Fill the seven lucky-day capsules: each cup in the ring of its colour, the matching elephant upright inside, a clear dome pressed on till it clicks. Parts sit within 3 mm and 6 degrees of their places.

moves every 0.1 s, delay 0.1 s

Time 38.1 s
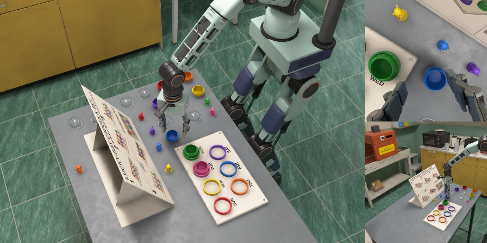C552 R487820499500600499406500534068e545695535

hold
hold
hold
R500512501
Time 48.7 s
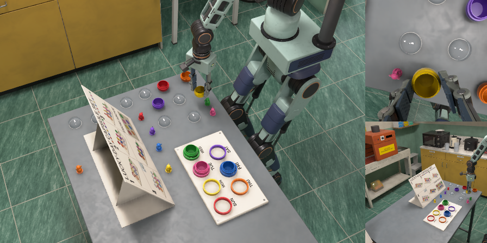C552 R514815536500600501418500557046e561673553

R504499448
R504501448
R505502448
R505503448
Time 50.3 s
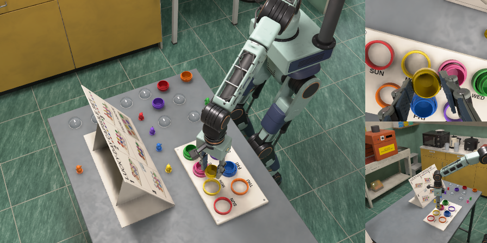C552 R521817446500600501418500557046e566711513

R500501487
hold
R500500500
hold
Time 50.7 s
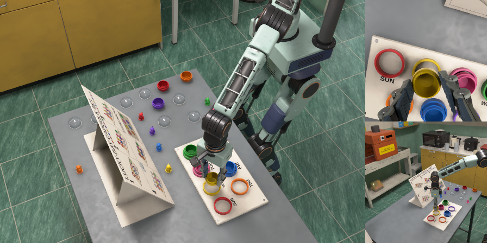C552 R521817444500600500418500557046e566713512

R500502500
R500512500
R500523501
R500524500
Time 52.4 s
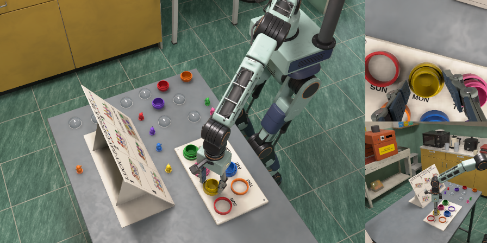C552 R521823445500600500418500558060e566716511

R483482533500506500508
R477491543500508500500
R476499547501509500500
R476504548501511500500
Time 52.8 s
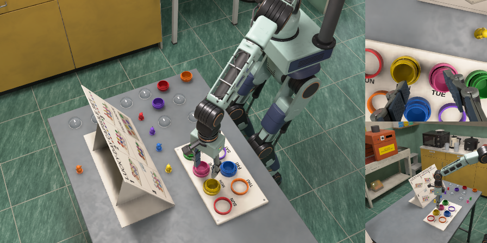C552 R512819462500600499425500567068e563704518

R476505547501512500500
R476503547501512500500
R475501548500513500500e490489513
R475500548500514500500e489490514
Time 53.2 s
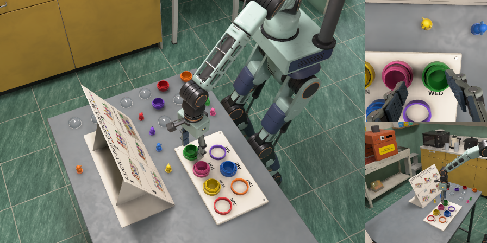C552 R503820481500600500437500578068e558697525

R476499547501514500500
R476498547501513500500
R476499547501513500500
R475500547500513500500
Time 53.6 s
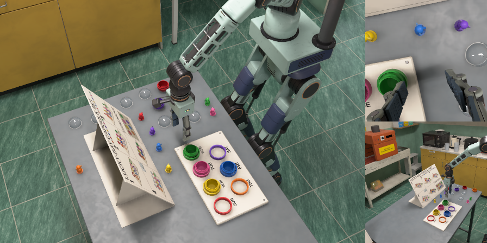C552 R492820502499600500455500589068e552693532

R476501547500512500500
R476501547501511500500
R475501548501511500500e483501514
R476501544500509500500e484502513
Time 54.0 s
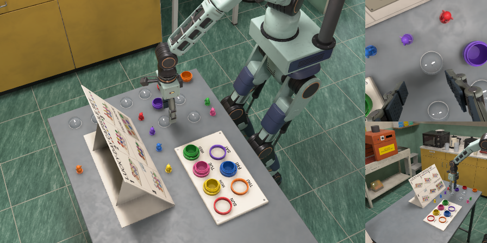C552 R480820526500600500474500597068e544692540

R480501539500507500500
R484500533500505500500
R488500523500503500500
R493500512
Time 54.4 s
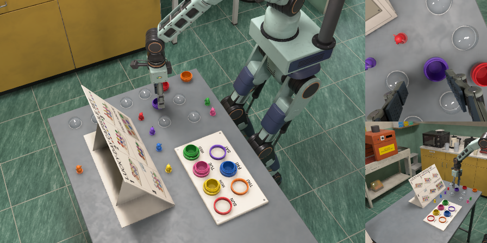C552 R473820540500600499482501598068e538693546

hold
hold
hold
hold
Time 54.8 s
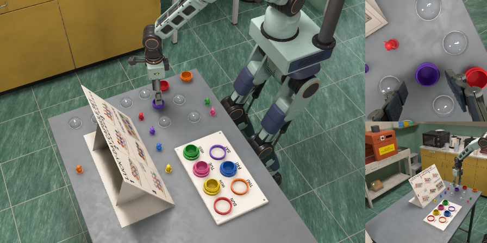C552 R472820541500600500482500598068e538693546

R500513501
R500525501
R500524501
R500515501
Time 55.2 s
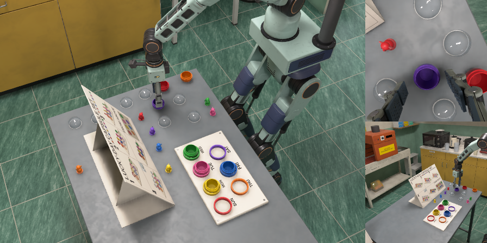C552 R472827542500600500482500598068e535697545

R501509500
R500507500
R500504500
hold
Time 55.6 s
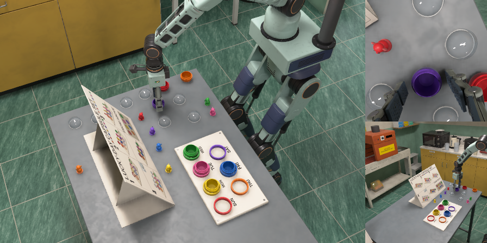C552 R472832542500600500482500598068e533699545

hold
R500500500500500500474
hold
hold
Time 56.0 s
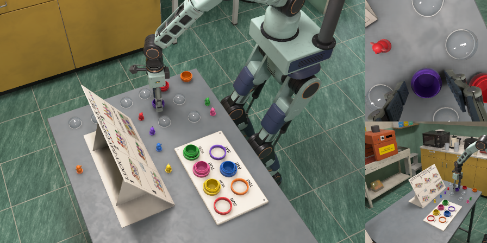C552 R472832542500600500482500598050e533699545

hold
hold
hold
R500500500500500500492
hold
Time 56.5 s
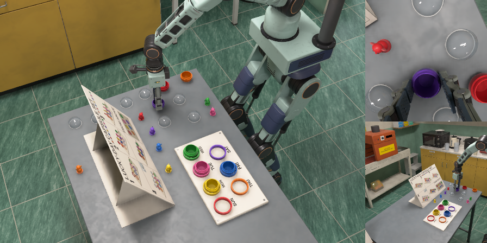C552 R472832542500600500482500598046e533699545

hold
hold
hold
R500488499500500500504
R501475498
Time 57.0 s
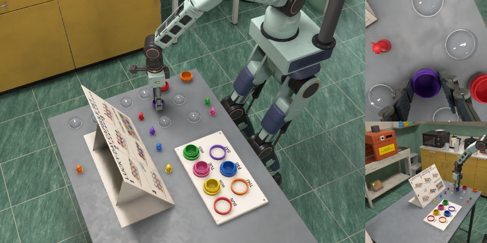C552 R472831542500600500482500598046e534698545

R509467490
R519467480
R528477470
R534489464e530490483
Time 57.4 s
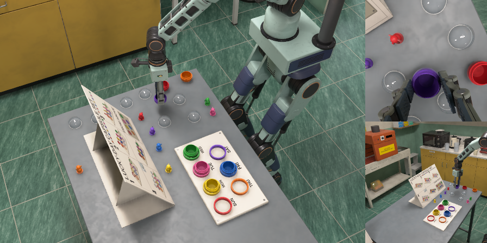C552 R480816533499600499482500598046e545688544

R536497461
R538499460
R537501461
R536502461
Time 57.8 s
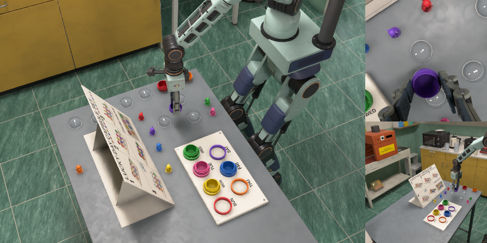C552 R496816516500600500483500598046e557686536

R537501461
R538500461
R537499461
R536499461
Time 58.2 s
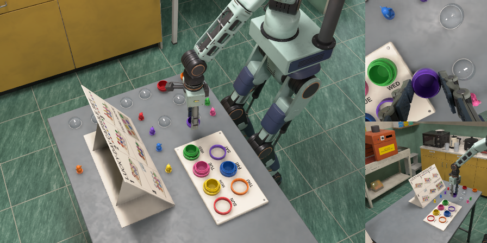C552 R512816498500600500483500598046e568686530

R534500463e525506485
R532502466e523507486
R526503473e516506490
R518503481500500500500e510505493
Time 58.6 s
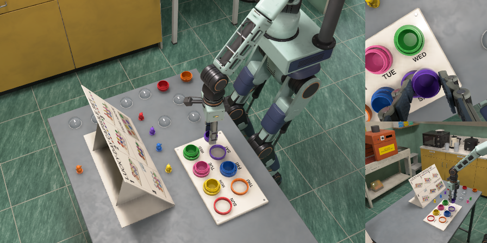C552 R526816483500600500482500598046e578689525

R509502490
hold
hold
hold
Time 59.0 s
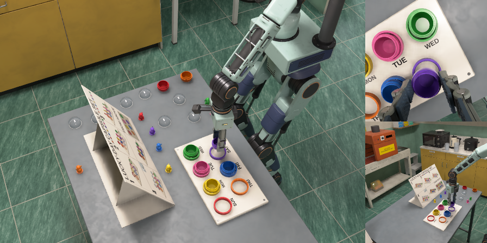C552 R528817481500600500482500598046e579689524

R500512501
R501524501
R500524500
R500517500
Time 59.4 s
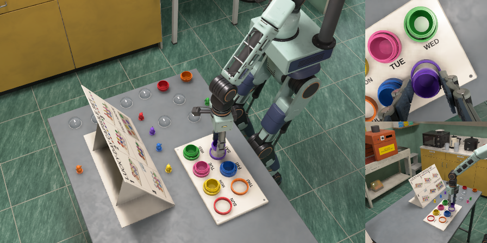C552 R528824481500600500483500598046e577693521

R500512501
R500508500
R500504500
R501502500500500500514
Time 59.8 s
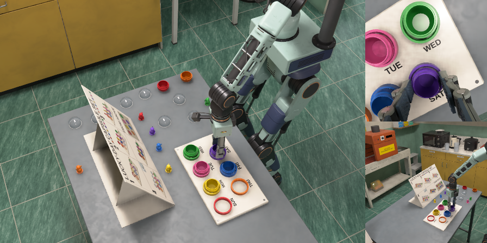C552 R528828481500600500482500598046e576695520

hold
hold
hold
hold
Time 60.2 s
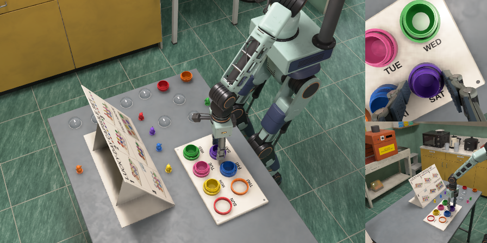C552 R529829481500600500482500598060e576695520

hold
R499487501
R497476504
R489475517500500501500
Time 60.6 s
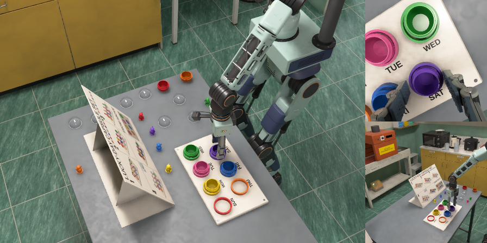C552 R528822483500600499482500598060e577692522

R480482532500500501508
R474493542500500501500
R472501545500500502500
R471505546500500502500
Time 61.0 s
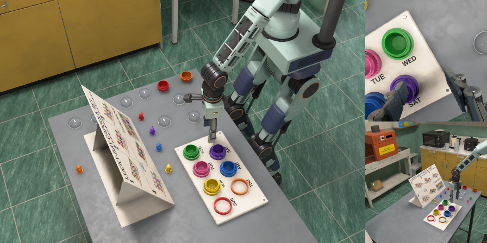C552 R516819501497600499482500598068e571685530

R471504547500500502500e480495514
R471502547500500502500
R472500546500500502500
R472499546500500503500
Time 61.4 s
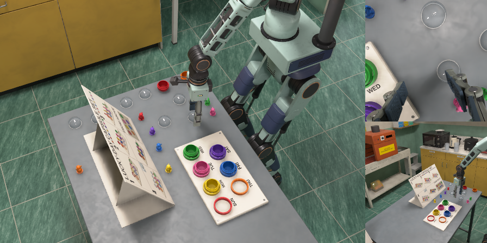C552 R505820519495600498482501598068e561682538

R471498546500500503500
R471498546500500503500
R471499547
R472501546500500502500
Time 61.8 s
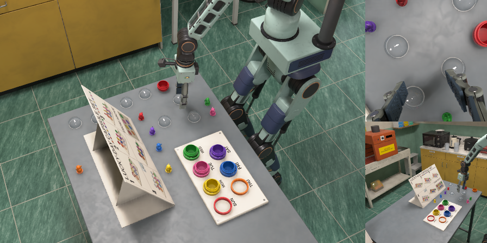C552 R491820543490600498482500598068e551680549

R471501545500500503500
R473501543
R476501539500501501500e482504518
R481501531500501501500e487504514
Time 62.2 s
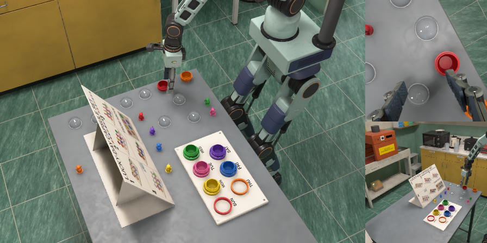C552 R480820560488599498483500598068e542681559

R486500523e491502511
R493499512500500501500e495501506
R497500503
hold
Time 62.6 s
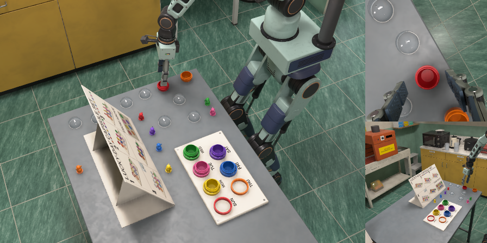C552 R477820566487599497483500598068e539682562

R500500500
R500502500
R501513500
R501523500
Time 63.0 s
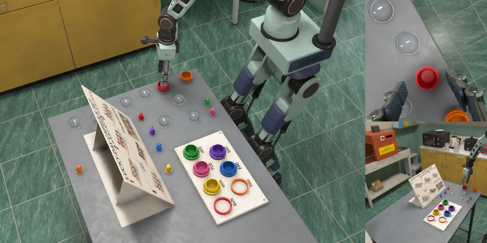C552 R477822566487599498483500598068e538683562

R500523501
R500516500
R500510500
R500507499
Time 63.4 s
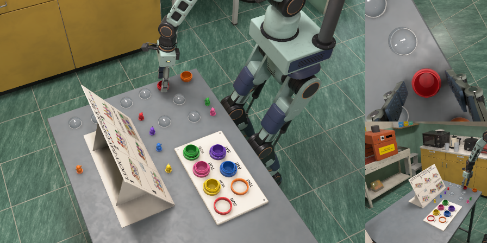C552 R477831566487599498483500598068e533687562

R500504500
hold
hold
R500499500500500500473
R500500500
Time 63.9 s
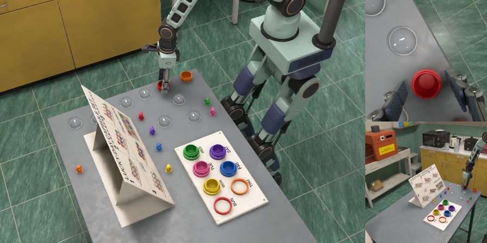C552 R477831566487599498483500598068e532688562

hold
hold
hold
hold
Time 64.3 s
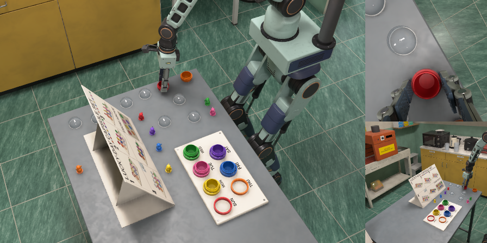C552 R477831566487599498483500598047e532688562

hold
R500500500500500500492
hold
hold
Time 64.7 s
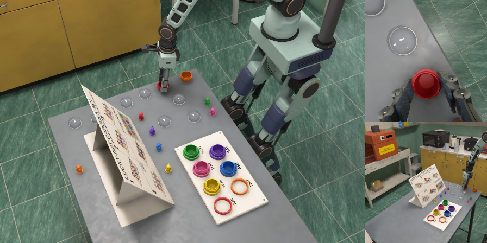C552 R477831566487599498483500598046e532688562

hold
hold
R500488500500500500504
R501475497
R507468485500499500500
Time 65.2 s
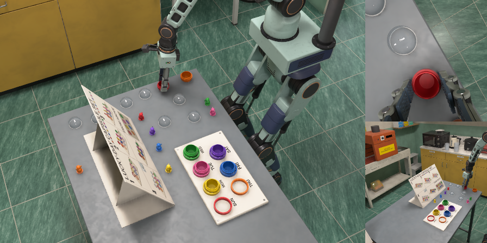C552 R477828566487599498483500599046e536684562

R512468470
R518474456501498500500
R522481448501497499500
R523487443501497499500
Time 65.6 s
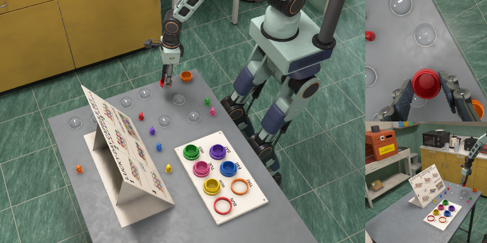C552 R483815551487599497480500598046e550678554

R523492441500497500500
R523496441500497500500e525503473
R524500442500496500500e523507473
R523503442499496500500e519509475
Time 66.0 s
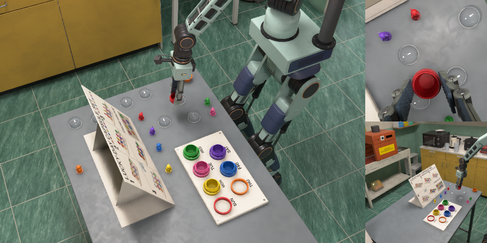C552 R493812525487599498476499597046e561679542

R523505441499496500500
R523506441499496500500
R523506441500496500500
R523505441500496500500
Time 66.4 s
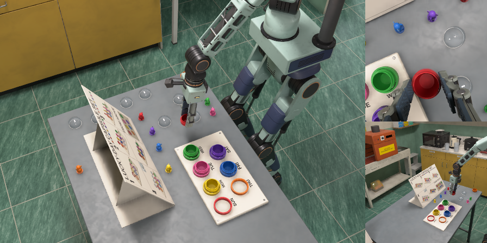C552 R505814495488599497469499595046e569685530

R522505441499496500500
R522504441499496500500
R522502442499496500500
R523501441499496500500e514525479
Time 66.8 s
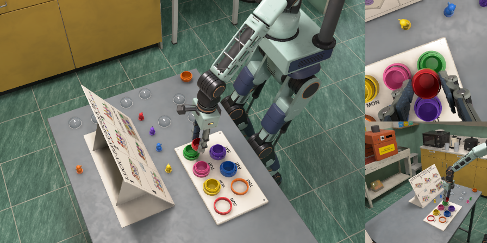C552 R514816469488599496464499593046e575695520

R522500441499497500500e512528479
R521500441499497500500e508530480
R520500443e504533481
R519501449499498500500e501534484
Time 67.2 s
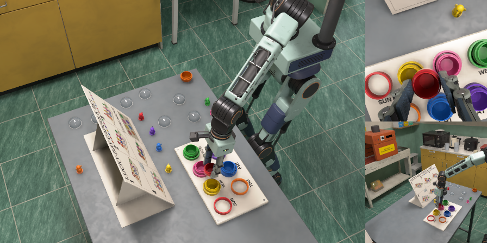C552 R524816443488599496460499592046e579709511

R516502456499498500500e498533488
R511502466e497529491
R508502475
R504501486
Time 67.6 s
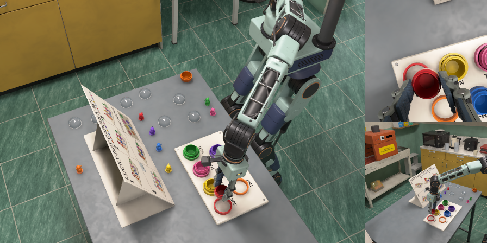C552 R530816429488599496458499591046e578723506

R501500496499499500500
hold
hold
R501513499
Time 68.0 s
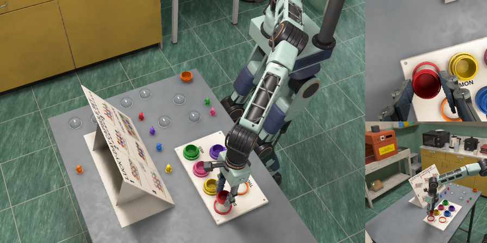C552 R530816427488599495458500591046e578724506

R501524499
R500525500
R500518500
R500511500
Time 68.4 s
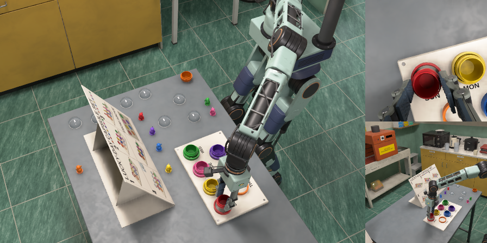C552 R531825426488599495457499591046e577729504

R500508500
R500504500
R500502500500500500514
hold
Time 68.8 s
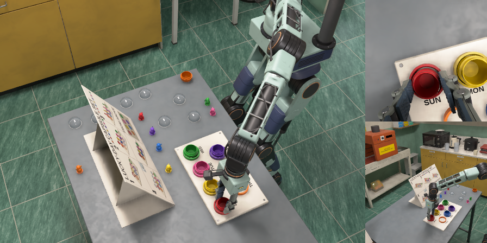C552 R531828426488599495457500590046e577730504

hold
hold
hold
hold
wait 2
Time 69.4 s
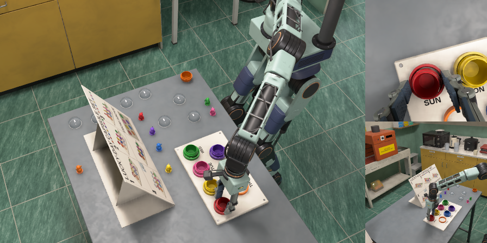C552 R531828426488599495457500590060e577730504

hold
hold
R500488501
R499476505
R495474522
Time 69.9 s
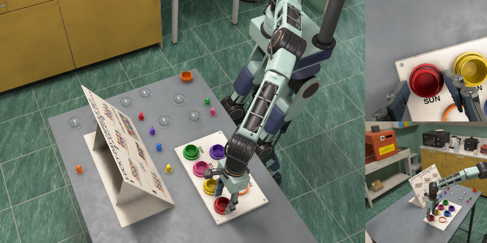C552 R530823427488599494458500591060e578726505

R492482541500500499508
R490491554
R488498561501500499500
R488502563502500498500e498465520
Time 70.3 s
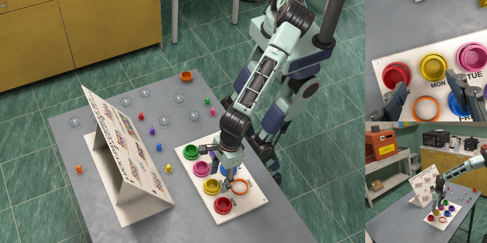C552 R526818449489599494457501590068e580704513

R488504564
R488504563502500498500
R487503563
R487502563502501498500
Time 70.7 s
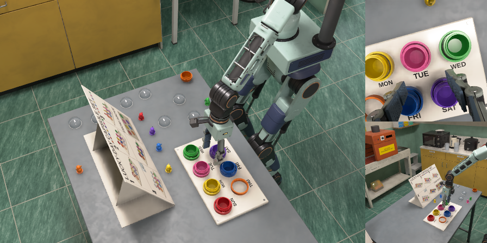C552 R520820481492600495457501590068e575691524

R488501562502501498500
R487500564502500498500
R488499564502500498500
R488498563502500498500
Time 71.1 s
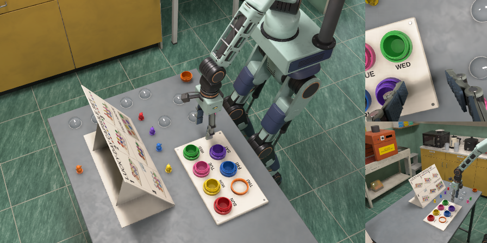C552 R515820509494600497458501591068e567682536

R487498563502500498500e483488525
R487499562502500498500
R487500562502500498500
R487501563501500498500
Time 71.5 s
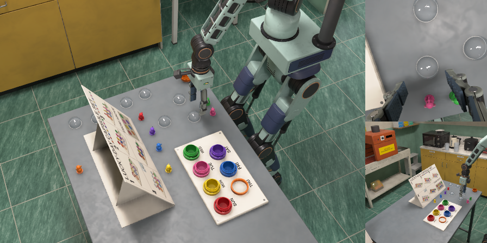C552 R509820537497600498457500590068e558676548

R487502563501500498500
R487501562
R488502559502500499500
R489501554
